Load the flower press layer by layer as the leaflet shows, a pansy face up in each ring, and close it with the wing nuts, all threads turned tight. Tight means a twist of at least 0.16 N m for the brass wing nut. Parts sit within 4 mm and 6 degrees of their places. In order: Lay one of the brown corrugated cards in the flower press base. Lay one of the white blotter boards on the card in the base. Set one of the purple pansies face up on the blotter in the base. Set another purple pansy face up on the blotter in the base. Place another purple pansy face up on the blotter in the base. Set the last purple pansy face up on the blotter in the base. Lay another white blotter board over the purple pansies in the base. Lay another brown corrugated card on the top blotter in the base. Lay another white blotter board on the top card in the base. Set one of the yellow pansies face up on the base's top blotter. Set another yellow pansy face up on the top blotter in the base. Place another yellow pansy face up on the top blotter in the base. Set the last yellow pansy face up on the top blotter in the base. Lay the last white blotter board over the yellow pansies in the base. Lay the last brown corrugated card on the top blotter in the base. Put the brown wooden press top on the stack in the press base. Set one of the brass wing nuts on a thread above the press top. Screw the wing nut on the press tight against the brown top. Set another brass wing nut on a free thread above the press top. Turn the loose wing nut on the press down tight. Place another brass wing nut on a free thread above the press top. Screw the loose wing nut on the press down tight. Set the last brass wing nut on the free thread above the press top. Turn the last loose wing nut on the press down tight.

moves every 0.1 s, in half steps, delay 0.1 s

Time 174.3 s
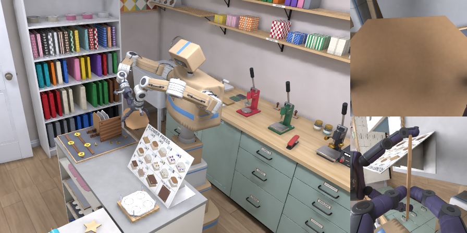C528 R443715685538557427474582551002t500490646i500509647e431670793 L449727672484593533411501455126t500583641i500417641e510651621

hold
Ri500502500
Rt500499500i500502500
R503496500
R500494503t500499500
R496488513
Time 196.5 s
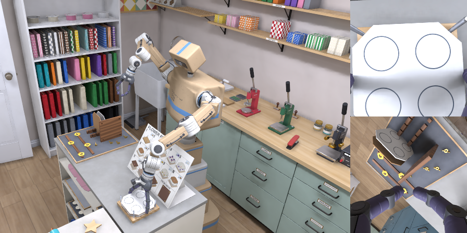C528 R420705714459590487590537477012t500485646i500514646e454632776 L466778543471593479440499580126t500582642i500416641e528690589

Lt500502499i500498499
Lt500504497i500496497
Lt500512491i500490492
Lt500513490i500487491
Li500490493
Li500495497
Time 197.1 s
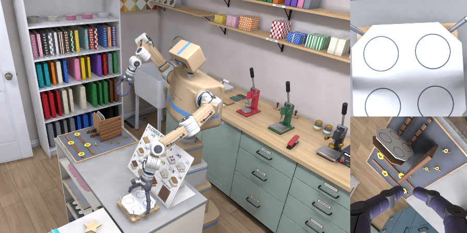C528 R420705714459590487590537477012t500485646i500514646e454632776 L466778543471593479440499580126t500592634i500409636e528690589

hold
hold
hold
L502492504
L502482504
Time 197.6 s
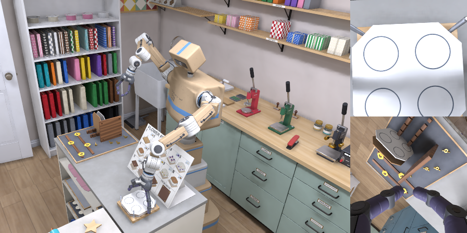C528 R420705714459590487590537477012t500485646i500514646e454632776 L466778543471593479440499580126t500596631i500404633e528690589

L503468506
L504452504
L503442503
L502446504
